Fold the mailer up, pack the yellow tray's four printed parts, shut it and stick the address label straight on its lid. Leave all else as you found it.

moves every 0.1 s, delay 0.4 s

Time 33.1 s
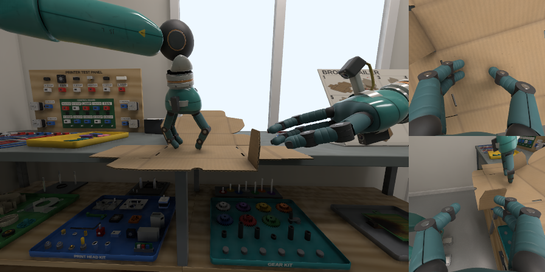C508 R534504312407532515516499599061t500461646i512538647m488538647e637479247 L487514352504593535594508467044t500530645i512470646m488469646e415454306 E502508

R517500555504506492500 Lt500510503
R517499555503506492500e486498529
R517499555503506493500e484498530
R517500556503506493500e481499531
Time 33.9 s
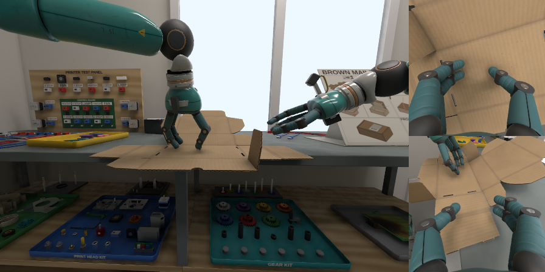C508 R549503355417546532529487595061t500461646i512538647m488538647e627483267 L487514352505593535594507467044t500530645i512470646m488469647e415454306 E502508

R498522537501501499500 Lt500511502
R492520526
R488516517 Lt500511501
R492509509
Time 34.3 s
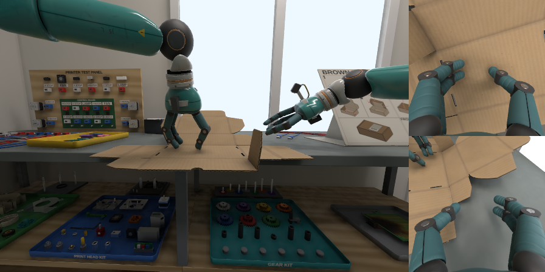C508 R553506377423551538533481592061t500461646i512538647m488538647e616483281 L487514352505593535594507467044t500530646i512470646m488469647e415454306 E502508

R497504504 Lm500496501
hold
hold
R492502501499499501500
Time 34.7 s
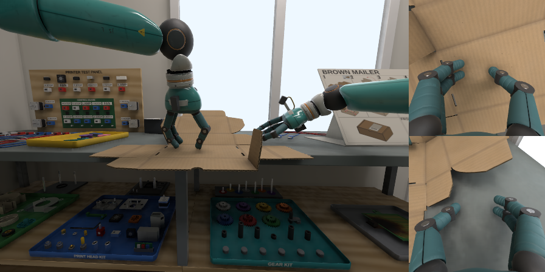C508 R549513387423551539533481592061t500461646i512538647m488538647e604487290 L487514352505593535594507467044t500531645i512470646m488470647e415454306 E502508

R483502501497498502500
R479501499493498504500
R481498496489499506500 Lt500510502
R483496493485501508500
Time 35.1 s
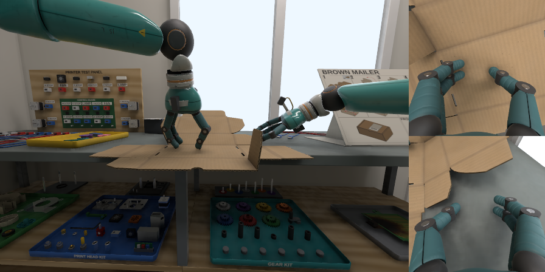C508 R549514387423551539534481592060t500461646i512538647m488538647e603487291 L487514352504593535594508467044t500531645i512470646m488470646e415454306 E502508

R483495491482503509500
R482495492483502507500t500500499
R482496494487500505500
R484497496494499503500
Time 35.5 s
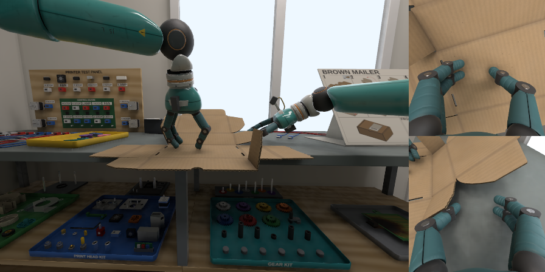C508 R540513385419550531533495594060t500461646i512538647m488538647e599487293 L487514352504593535594508467044t500531645i512470646m488470646e415454306 E502508

R487497498500497502500
R489497498502496501500t500497501
R490497498503496500500e498497501 Lt500510503
R490497498503497500500t500496501e499497501
